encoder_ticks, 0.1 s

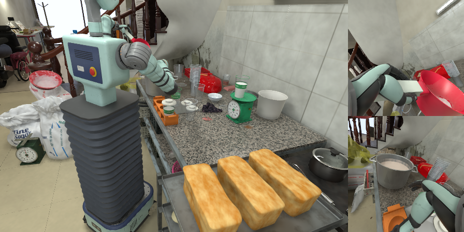R joints 43 16 -37 86 50 -76 78, 532 26 236, -6 45 -89, 100 7 -3, 81, tips 13 -22 96, 18 101 97, 3 101 98. L joints 51 21 26 112 74 -128 54, 538 302 543, 43 -28 -86, -90 -5 -44, 27, tips 13 -18 104, 18 -57 105, 4 -58 105. Torso joints 372. Base. Camera -679 -877 731, 75 46 -47, 54 -84 3
2540,2225,1623,3026,2621,1179,2931,81,13,-22,96,18,101,97,3,101,98,2623,2287,2342,3322,2887,597,2665,27,13,-18,104,18,-57,105,4,-58,105,372,0,0,2048

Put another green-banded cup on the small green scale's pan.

2540,2224,1623,3025,2620,1180,2931,81,13,-22,96,18,101,97,3,101,99,2623,2287,2343,3322,2886,598,2665,12,14,-37,100,17,-45,102,4,-51,103,372,-3,1,2107
